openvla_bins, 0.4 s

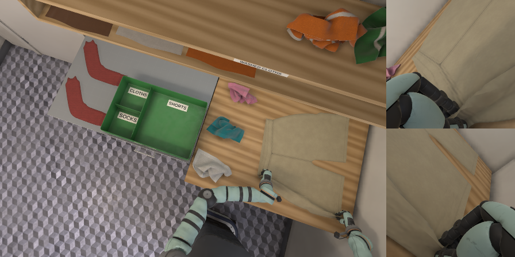R 779 467 1207, 0 20 98, 34 -92 19, 0, tips 12 28 105, 18 39 105, 3 42 106. L 394 265 1249, 0 20 98, -31 93 -19, 2, tips 13 -29 105, 18 -44 106, 2 -44 105. Base. Camera 2073, 0 -21 -98

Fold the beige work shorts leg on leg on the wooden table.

116 139 111 128 128 130 0 128 128 128 128 128 128 128 128 128 117 137 115 128 129 133 0 128 128 128 128 128 128 128 128 128 128 128 128
